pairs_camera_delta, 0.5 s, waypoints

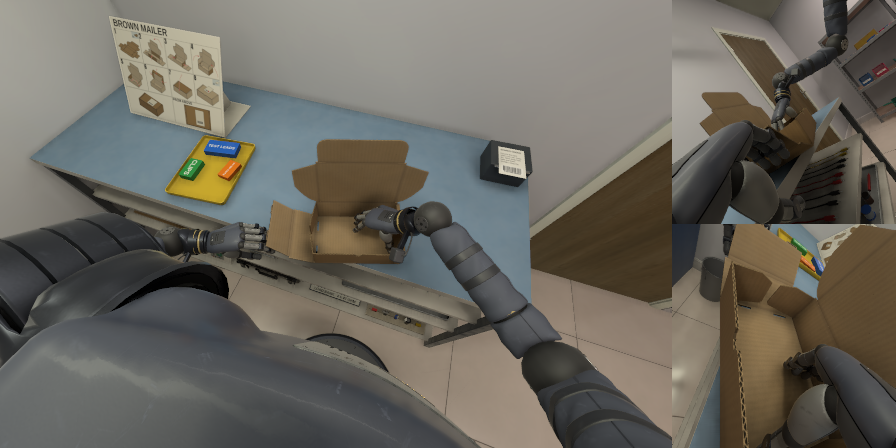R 103 40 726, -1 49 87, -80 -53 29, 96, tips 15 -9 124, 21 102 125, 4 102 126, -12 102 122, -28 102 103. L -194 77 695, 70 31 64, -71 40 59, 47, tips 15 -15 125, 21 -78 126, 4 -77 126, -12 -79 122, -27 -81 109. Base. Head 26 60. Camera 1465, 0 -50 -87

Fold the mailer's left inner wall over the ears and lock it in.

R: position x=+3 y=+7 z=+6 rotation rx=-1.6 ry=+1.1 rz=-0.7 grip=-2 thumb thumb_x=+0 thumb_y=+0 thumb_z=+0 index index_x=+0 index_y=+0 index_z=+0 middle middle_x=+0 middle_y=-3 middle_z=+1 ring ring_x=+0 ring_y=+0 ring_z=+0 little little_x=+0 little_y=+0 little_z=+0 | L: position x=+60 y=-38 z=-52 rotation rx=+0.0 ry=+5.0 rz=+2.7 grip=+1 thumb thumb_x=+0 thumb_y=+0 thumb_z=+0 index index_x=+0 index_y=+0 index_z=+0 middle middle_x=-1 middle_y=-1 middle_z=-1 ring ring_x=+0 ring_y=+0 ring_z=+0 little little_x=+0 little_y=+0 little_z=+0
